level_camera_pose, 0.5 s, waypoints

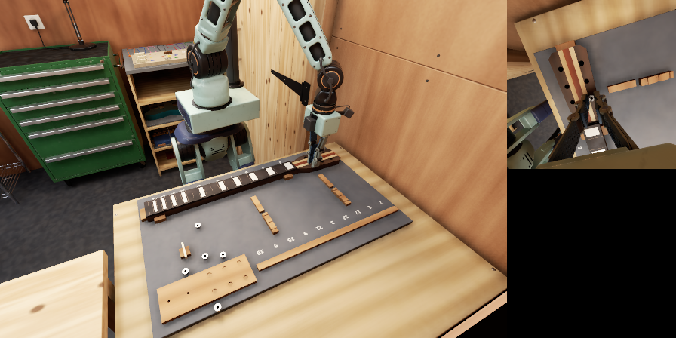R 199 509 661, 0 100 0, 40 0 -91, 13. Base. Camera 561, 0 64 77, 100 1 0
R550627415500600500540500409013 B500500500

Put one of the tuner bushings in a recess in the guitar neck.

R550627415500600500541500409028
